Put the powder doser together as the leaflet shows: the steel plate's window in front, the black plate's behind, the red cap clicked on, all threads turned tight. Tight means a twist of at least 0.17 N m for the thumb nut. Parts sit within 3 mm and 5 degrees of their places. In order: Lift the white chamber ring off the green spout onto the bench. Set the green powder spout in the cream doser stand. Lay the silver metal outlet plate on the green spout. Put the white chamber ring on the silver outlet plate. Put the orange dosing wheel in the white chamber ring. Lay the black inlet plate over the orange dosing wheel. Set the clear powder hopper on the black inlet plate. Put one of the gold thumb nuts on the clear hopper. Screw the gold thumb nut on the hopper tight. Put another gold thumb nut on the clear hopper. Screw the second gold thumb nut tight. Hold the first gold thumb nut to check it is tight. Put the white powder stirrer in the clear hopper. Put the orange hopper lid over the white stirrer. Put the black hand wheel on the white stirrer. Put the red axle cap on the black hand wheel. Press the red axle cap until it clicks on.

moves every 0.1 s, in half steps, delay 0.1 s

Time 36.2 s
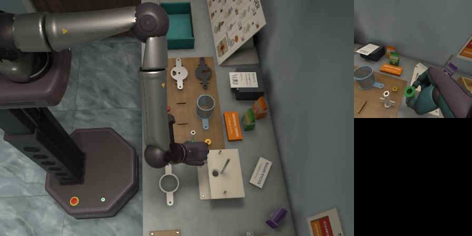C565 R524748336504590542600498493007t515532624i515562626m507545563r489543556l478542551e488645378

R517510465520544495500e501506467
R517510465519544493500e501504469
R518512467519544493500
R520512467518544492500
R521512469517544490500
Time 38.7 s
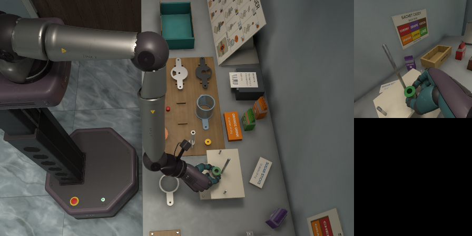C565 R541758317564564541555499416007t515532624i515562626m507545563r490543556l478542551e488652363

hold
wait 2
R498500501
R498502501
hold
Rt501509498i502489497
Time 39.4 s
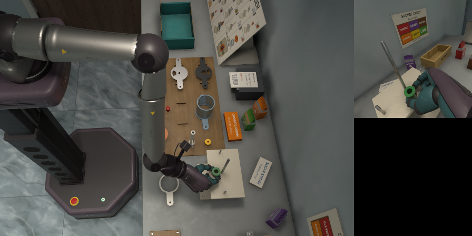C565 R541760317564564541554499416007t515532624i515562626m507545563r490543556l478542551e488654362

Rt500503499i500496499
Rt500499500i500501500
Rt500497500i499503500
Rt500496500i500505500
Rt500488500i500513499m500499505r500498503l500498504
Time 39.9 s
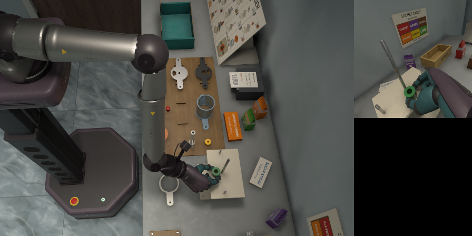C565 R541760317564564541554499416010t515530624i515563626m507545563r490543556l478542551e488654362

Rt500491500i500510500r500499503l500499503
Rm500499509r500498506l501498506
Ri500501500r500499503l501500503
Rm499500506r500500502l500500503
Rr500500502l500500502
